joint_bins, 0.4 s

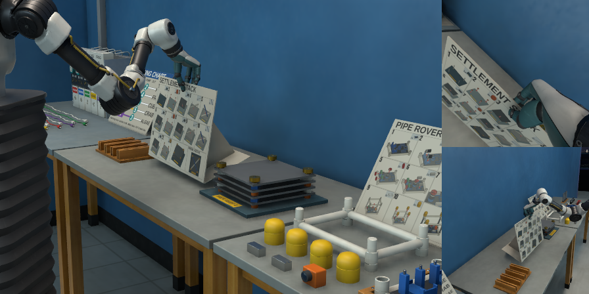R joints 28 32 99 11 -95 32, 519 -454 304, 0 0 -100, 83 -56 1, 0, tips 16 39 123, 21 51 126, 5 50 124, -13 47 121, -27 47 109. Torso joints 447. Base. Camera -1663 -1131 615, 95 24 -22, 25 -97 0

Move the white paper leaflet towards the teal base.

138 124 90 129 146 119 0 128 128 128 128 128 128 128 128 128 128 128 128 128 128 128 128 128 128 128
